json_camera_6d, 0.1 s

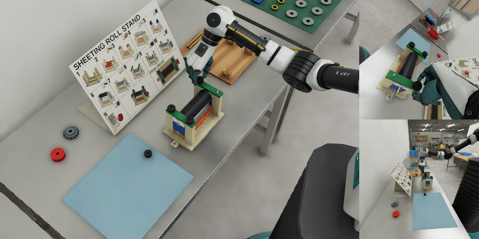R 71 -141 1418, 1 57 82, -69 59 -41, 17, tips 15 24 124, 15 70 125, 6 43 74, -9 40 65, -21 39 59. Base. Camera 1233, 0 -57 -82
{"arm": {"position": [0.071, -0.141, 1.418], "rotation": [0.723, 0.564, -0.400, -0.691, 0.594, -0.412], "gripper": 0.017, "thumb": [0.015, 0.024, 0.124], "index": [0.015, 0.070, 0.125], "middle": [0.006, 0.043, 0.074], "ring": [-0.009, 0.040, 0.065], "little": [-0.021, 0.039, 0.059]}, "base": [0.000, 0.000, 0.000]}

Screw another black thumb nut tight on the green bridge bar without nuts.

{"arm": {"position": [0.070, -0.141, 1.419], "rotation": [0.721, 0.565, -0.401, -0.693, 0.593, -0.410], "gripper": 0.018, "thumb": [0.015, 0.023, 0.124], "index": [0.015, 0.070, 0.125], "middle": [0.006, 0.043, 0.073], "ring": [-0.010, 0.040, 0.066], "little": [-0.021, 0.039, 0.059]}, "base": [0.000, 0.000, 0.000]}
